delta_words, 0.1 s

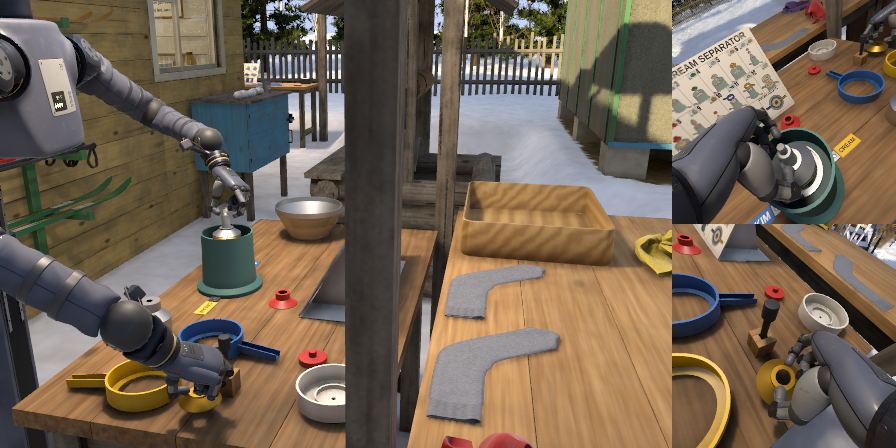R -235 571 882, -11 95 28, 93 0 37, 18, tips 17 23 107, 18 69 108, 7 43 65, -10 41 58, -22 41 53. L -282 428 1448, -13 95 -28, -86 3 51, 27, tips 16 -18 107, 16 -76 108, 6 -44 76, -10 -40 66, -22 -39 59. Base. Camera 614, 0 29 96, 100 1 0

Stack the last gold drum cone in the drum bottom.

R left 1 up 48 away 13 ccw 2 close 15t500507497i501491496m500501498r500501499l500501499 L right 4 up 33 away 3 tipaway 0 open 1t500500500i500500500m500500498r500500500l500500500 B500500500
